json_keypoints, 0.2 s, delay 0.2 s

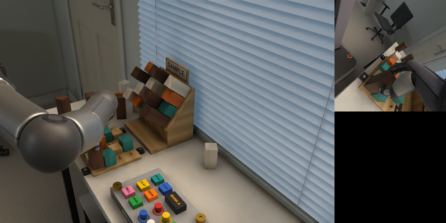R 301 -121 822, 1 0 -100, 4 100 0, 31, tips 13 16 104, 21 60 105, 5 60 105, -8 36 46. Base. Camera 53 -878 1390, 48 71 -51, 83 -56 0
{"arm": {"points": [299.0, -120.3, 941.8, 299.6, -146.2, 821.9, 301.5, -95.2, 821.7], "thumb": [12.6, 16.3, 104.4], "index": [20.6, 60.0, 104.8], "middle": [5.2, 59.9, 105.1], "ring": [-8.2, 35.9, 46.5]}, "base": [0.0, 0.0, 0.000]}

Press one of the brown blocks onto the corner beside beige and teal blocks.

{"arm": {"points": [299.3, -120.7, 926.7, 300.2, -138.7, 806.7, 301.5, -103.6, 806.6], "thumb": [16.6, 52.6, 90.4], "index": [18.6, 42.5, 100.1], "middle": [4.3, 42.4, 98.1], "ring": [-8.1, 35.5, 46.8]}, "base": [0.0, -0.2, 0.000]}
